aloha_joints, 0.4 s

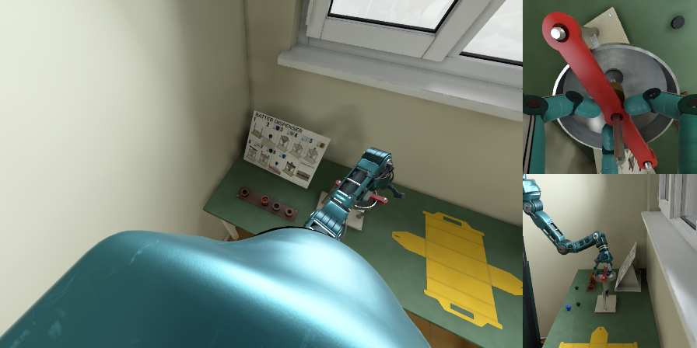R joints 14 34 83 -24 -85 -143, 577 -164 217, 0 2 -100, -58 81 1, 27, tips 0 -19 135, 22 13 136, -18 10 135. Torso joints 845. Base. Camera 90 34 875, 46 26 -85, 50 -87 0
[0.238, 0.586, 1.443, -0.422, -1.477, -2.504, 0.19, 0.000, -0.019, 0.135, 0.022, 0.013, 0.136, -0.018, 0.010, 0.135, 0.845, 0.000, 0.000, 0.000]

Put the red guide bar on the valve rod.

[0.238, 0.587, 1.446, -0.423, -1.481, -2.505, 0.23, 0.000, -0.023, 0.135, 0.025, 0.014, 0.136, -0.021, 0.011, 0.135, 0.845, 0.000, 0.000, 0.000]
